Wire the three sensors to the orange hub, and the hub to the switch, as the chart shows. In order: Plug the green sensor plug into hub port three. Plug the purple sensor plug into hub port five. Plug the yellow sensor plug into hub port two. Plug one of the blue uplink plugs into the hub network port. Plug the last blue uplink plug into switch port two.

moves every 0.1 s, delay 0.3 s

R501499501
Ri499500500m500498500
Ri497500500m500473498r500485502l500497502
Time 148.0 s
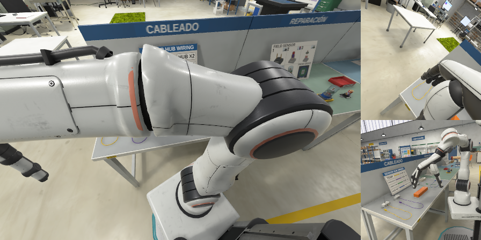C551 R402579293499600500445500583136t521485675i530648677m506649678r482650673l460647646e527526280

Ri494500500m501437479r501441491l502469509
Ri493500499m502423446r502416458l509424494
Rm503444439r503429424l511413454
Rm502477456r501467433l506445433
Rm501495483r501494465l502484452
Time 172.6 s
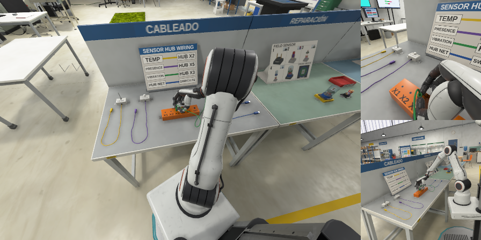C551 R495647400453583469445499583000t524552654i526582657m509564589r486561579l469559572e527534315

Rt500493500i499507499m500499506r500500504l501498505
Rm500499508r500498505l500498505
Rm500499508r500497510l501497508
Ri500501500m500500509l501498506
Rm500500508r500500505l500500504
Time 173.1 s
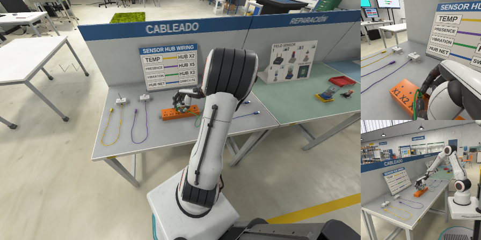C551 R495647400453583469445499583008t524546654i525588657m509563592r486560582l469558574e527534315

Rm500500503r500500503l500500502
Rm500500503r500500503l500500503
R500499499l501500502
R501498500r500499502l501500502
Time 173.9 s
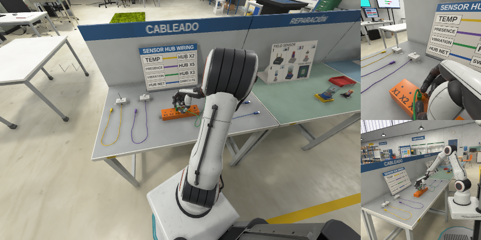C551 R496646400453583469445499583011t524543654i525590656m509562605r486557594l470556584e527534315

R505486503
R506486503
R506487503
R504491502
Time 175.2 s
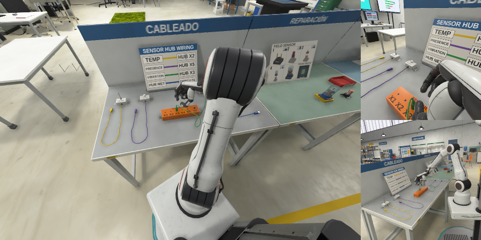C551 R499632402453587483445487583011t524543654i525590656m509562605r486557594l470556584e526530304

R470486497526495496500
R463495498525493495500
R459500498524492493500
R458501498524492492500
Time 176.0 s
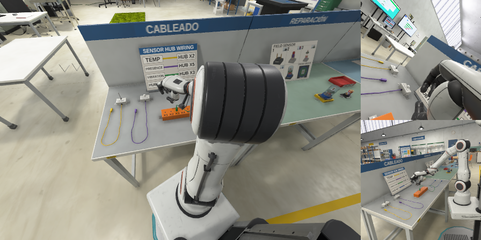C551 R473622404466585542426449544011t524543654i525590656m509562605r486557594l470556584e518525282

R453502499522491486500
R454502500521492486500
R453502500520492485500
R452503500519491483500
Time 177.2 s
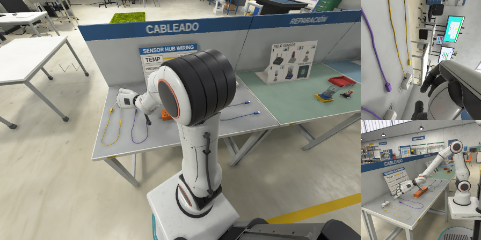C551 R424636407490552585401498490011t524543654i525590656m509562605r486557594l470556584e506528297

R501509499
hold
hold
hold
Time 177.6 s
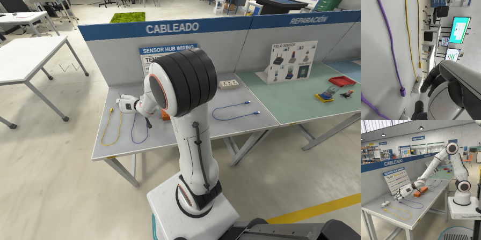C551 R424645407491556583401500489011t524543654i525590656m509562605r486557594l470556584e503530302

R500505501
R499511502
R499516502
R499518501
R499516500
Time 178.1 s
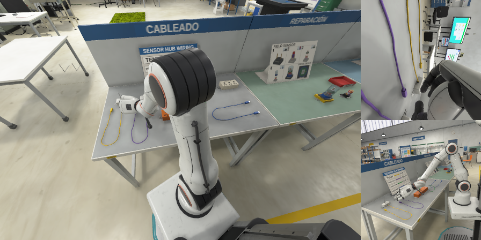C551 R424646408491556582401500489011t524543654i525590656m509562605r486557594l470556584e501531304

R500513500
R501509500
R501505500
hold
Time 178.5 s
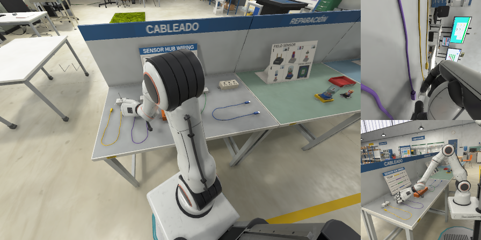C551 R423654408491556582401500489011t524543654i525590656m509562605r486557594l470556584e498533309

hold
hold
hold
R500500499
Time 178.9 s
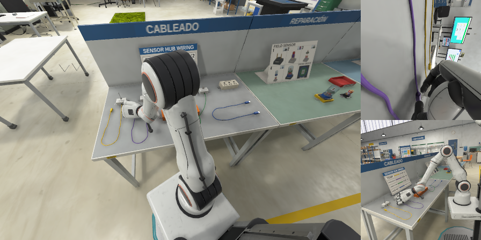C551 R423656408491556582401500489011t524543654i525590656m509562605r486557594l470556584e497534310

R500502500
R501503501
R501504501
R501504500
R501505499
hold
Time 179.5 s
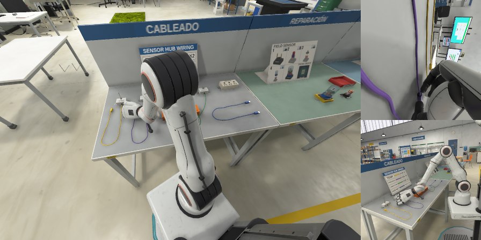C551 R423658409491556582401500489011t523544654i525590656m509562605r486557594l470556584e496535311

Rt502500501
Ri500500501
hold
R501505499t503499501
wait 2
Rt502504501i501495501
hold
Rt501505500
Rt501504500i501494500
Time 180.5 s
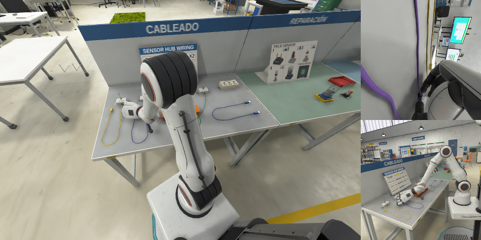C551 R423658409490556583401499489011t523543654i525590656m509562605r486557594l470556584e496535312

hold
Rt501503500i501494500
Ri501494499
Rt501503499i501494499
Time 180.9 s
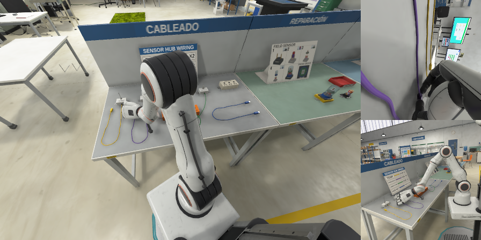C551 R422657409490555583401499489005t524548655i525586657m509562605r486557594l470556584e496535312

Rt501504500i501494499
Ri501494499
Rt500500499i500497499
Rt501503498i501494497m500500498r500500497l500500498
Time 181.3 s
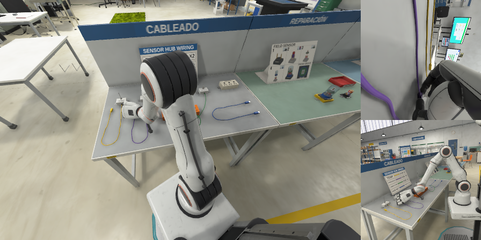C551 R422657409490555583401499489001t524550655i525583657m509562605r486557594l470556584e496535312

Rt502507496i502490495m500499495r500500496l501500496
Rt502509496i502489495r500500496
Ri502489495m500500495r500500496l501501496
Rm500500495r500500496l501501496
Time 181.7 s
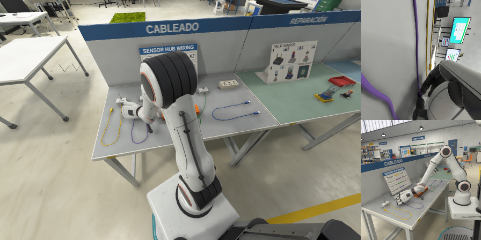C551 R422657409490555583401499489000t524552654i526582656m509562603r486557591l470556583e496535312

Rr500500496
Rm500500496r500501496l500501497
Rt501509496m500500496r500501496l500501497
R501497500500500500500
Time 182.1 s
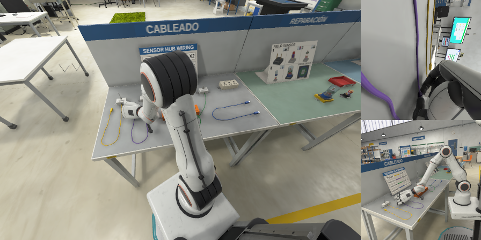C551 R422657409490555583401499489000t524552654i526581656m509562596r486557586l471557578e496535312

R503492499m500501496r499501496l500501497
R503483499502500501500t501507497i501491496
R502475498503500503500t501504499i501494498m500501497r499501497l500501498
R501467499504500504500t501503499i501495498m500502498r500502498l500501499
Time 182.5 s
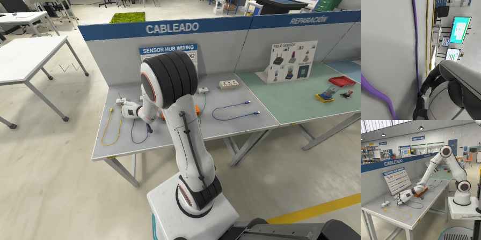C551 R423656409490556583401499489000t524552654i526581656m509562592r486558582l470558574e497534311

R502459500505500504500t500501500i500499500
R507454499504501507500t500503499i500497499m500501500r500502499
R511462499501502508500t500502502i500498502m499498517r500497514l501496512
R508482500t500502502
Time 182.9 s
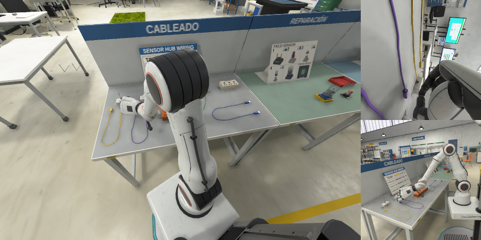C551 R423642409487550586401494489000t525556653i527576654m509564589r486560579l469560572e502530303

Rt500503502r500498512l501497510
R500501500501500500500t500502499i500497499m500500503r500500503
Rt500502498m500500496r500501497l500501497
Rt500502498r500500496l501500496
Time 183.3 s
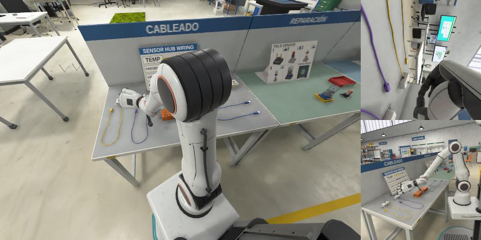C551 R426632409485549586401487490000t525557655i526576657m509562605r486557593l470555584e507528297

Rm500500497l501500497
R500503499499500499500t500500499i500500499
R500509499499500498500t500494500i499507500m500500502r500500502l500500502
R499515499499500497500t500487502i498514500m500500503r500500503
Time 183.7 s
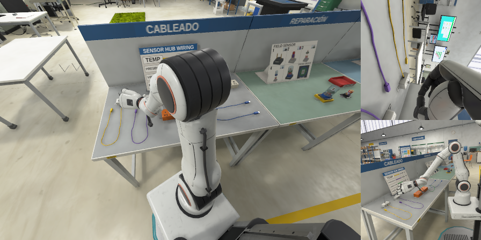C551 R426632409485548587401487490000t524557655i526575657m509562601r486557590l470556581e507528297

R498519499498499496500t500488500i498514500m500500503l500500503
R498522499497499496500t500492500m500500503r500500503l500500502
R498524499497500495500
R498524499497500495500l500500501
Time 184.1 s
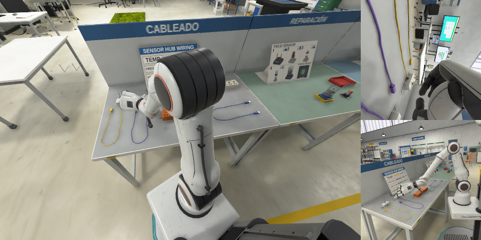C551 R425638408487550585401492490006t524546656i525587657m509562604r486557592l470556583e504529300

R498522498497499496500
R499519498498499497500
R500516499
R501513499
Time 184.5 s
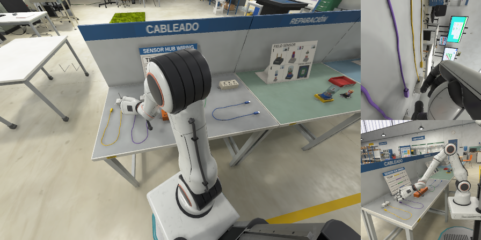C551 R424650408490555583401499489011t524543655i525590656m509562605r486557594l470555585e500532306

R501508499500500500500
R501504499
hold
hold
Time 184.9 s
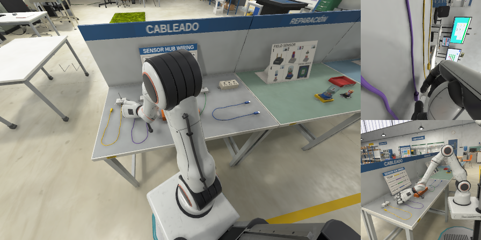C551 R424656408491556583401500489011t524543655i525590656m509562605r486557594l470555585e497533309

R501499500
R501501501
R501503501
R501504501
R500504500
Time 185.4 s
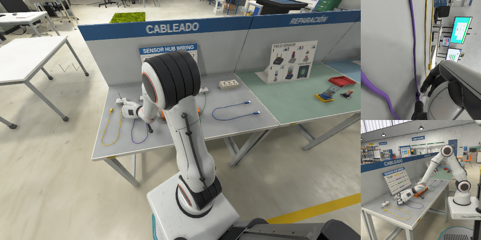C551 R424656408491556583401500489011t524543655i525590656m509562605r486557594l470555585e497534310

R500504499
R501505499
Rt502500500
R501504499
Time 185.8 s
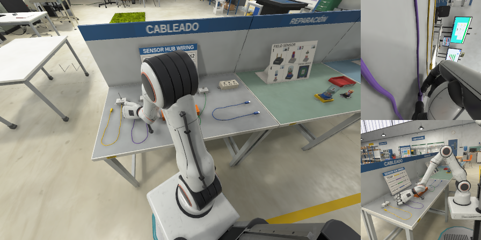C551 R423658408491555583401500489011t523543654i525590656m509562605r486557594l470555585e496535311

hold
Rt503500501i500501501
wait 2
Rt502504501i500497501
Ri500496500
Rt501505500i500495500
Ri501495500
Rt502503500i501495500
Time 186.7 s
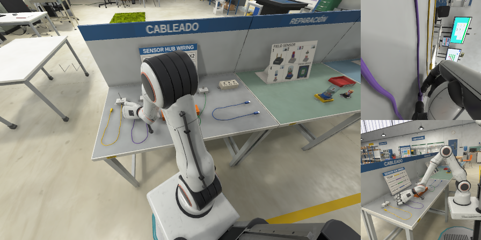C551 R423658409491555583401500489010t523544655i525589657m509562605r486557594l470555585e496535311

Rt501503500i500495500
Ri501495500
Rt501503500i501494500
Rt501503500
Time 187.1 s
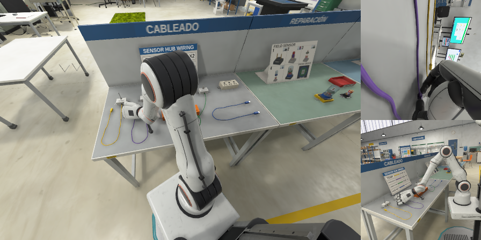C551 R423657408491555583401499489004t523548655i525586657m509562605r486557594l470555585e496535312

Rt501504500i501494500
Ri501494499
Rt501501499i501496498r500500499
Rt501504497i501493496m500500496r500501496l500501497
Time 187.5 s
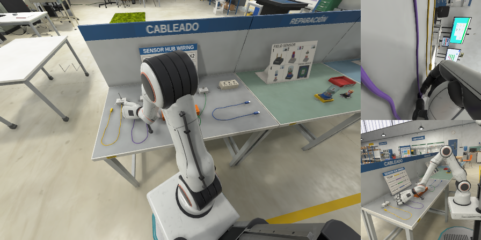C551 R423657408490555583401499489000t524551655i525583658m509562605r486557594l470555585e496535311

Rt502508495i502490494m500499495r500500496l501501496
Rt502509496i502489495r500500496
Rm500500495r500500496l501501496
Rm500500495r499500496
Rr499500496l500501497
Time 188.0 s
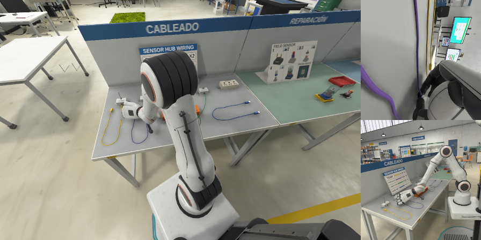C551 R423657409491555583401499489000t524553654i526582656m509561601r486557591l470556582e496535312

Rm500500496r500501496l500501497
R501499500500500500500m500500496r500501496l500501497
R502498499
R503497499500500499500m500501496r500501497l500501497
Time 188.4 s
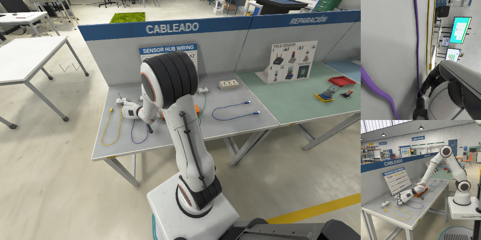C551 R423657409491555583401499489000t524553654i526582656m509561596r486557586l470558578e496535311

R502493499t501506497i501494497r500501497l500501497
R501490500t501503498i501496498r500502497
R501490500m500502498
R501490500r499502499
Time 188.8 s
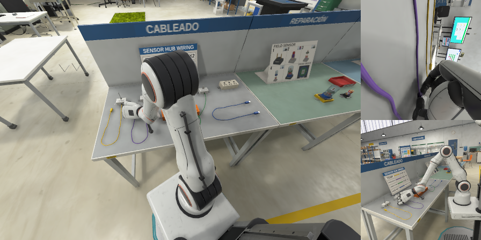C551 R424657408491556583401500489000t524552654i526581656m509562591r486558582l469559574e497534310

R500490499r499502499
R500491499
hold
R501498500
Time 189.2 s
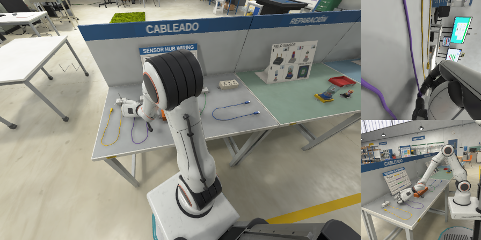C551 R423652408491556583401500489000t525551654i526581656m509564589r486560579l469559572e499532307

hold
hold
R501494500501500501500
R501487499501500502500
R501479499502500502500
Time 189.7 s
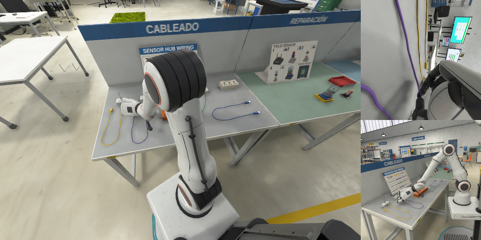C551 R423651408491556583401500489000t525551654i526581656m509564589r486561579l469560572e499532307

R501472499503500503500
R502463499505500505500
R504456499505501506500
R512454499503502508500t500505498i501495498
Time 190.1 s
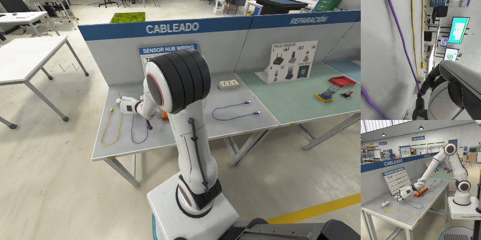C551 R423644408490553584401498489000t525551654i526581656m509564589r486561579l469560572e503530302

R522457499500503512500t500506498i501494498
R536473500493505515500t500507497i501493497
R547489500486506517500t501508497i501492496
R552498500482507518500t501509496
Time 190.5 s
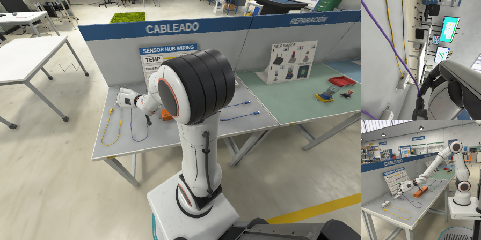C551 R427625408485547587401487490000t525551654i526581657m509564589r486561579l469560572e511526290

R552501500481507517500t502510496i502491495
R551502501480507515500
R551502501479508515500i502490495
R551502500478508514500t501510496
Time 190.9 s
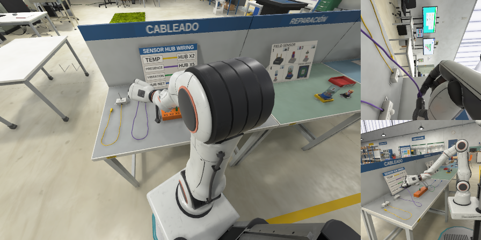C551 R446621407478560577408461504000t524552654i526580657m509564589r486561579l469560572e517526283

R550502500478508513500
R549502501477508511500
R547503501476507510500
R547503501475506509500
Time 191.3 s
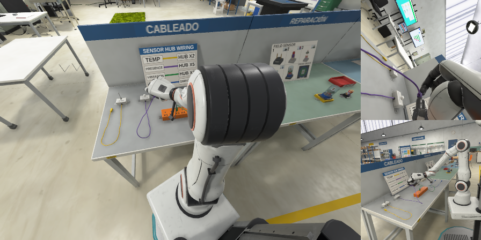C551 R468622406469575558420446527000t524552654i526580657m509564589r486561579l469560572e518525283

R547503502475506508500
R544503503475507506500
R542505502474506505500
R538511502474505504500
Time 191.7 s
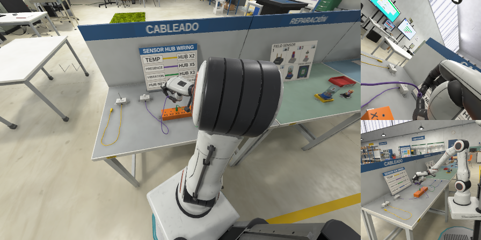C551 R488624405460586532432449553000t524552654i526580657m509564589r486561579l469560572e521526290

R533517503474505502500
R526520503475504501500
R521522503477503500500
R515524503480502500500
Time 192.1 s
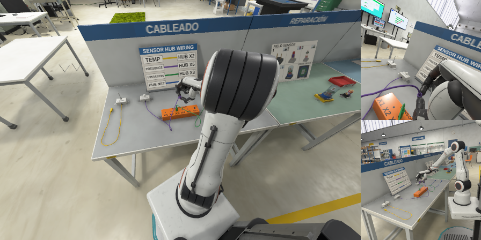C551 R505627404454589502441468574000t524552654i526580657m509564589r486561579l469560572e527529301

R510522502485501500500
R504517501490500500500
R501512500494500499500
R500506499t501509496i501492496
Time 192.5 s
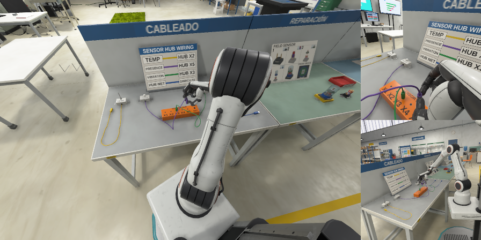C551 R513637404452584475445493583000t524552654i526580657m509564589r486561579l469560572e533535315

Rt501506498i501495498
Rt501504498i501496498
hold
hold
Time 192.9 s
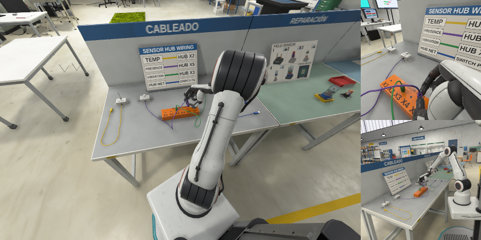C551 R514642403452582468445500583000t524552654i526581657m509564589r486561579l469560572e534536318

hold
R499502499500500501500
R499504499t501507497i501493497m500500501
R499505499500500501500
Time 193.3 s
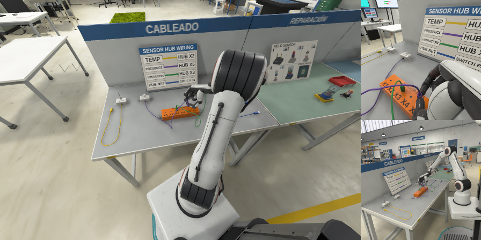C551 R514642404453582468445500583000t524552654i526581657m509564589r486561579l469560572e534536318

R499505499500500501500
R500504499500500501500t501508497
R500503499
R500502499
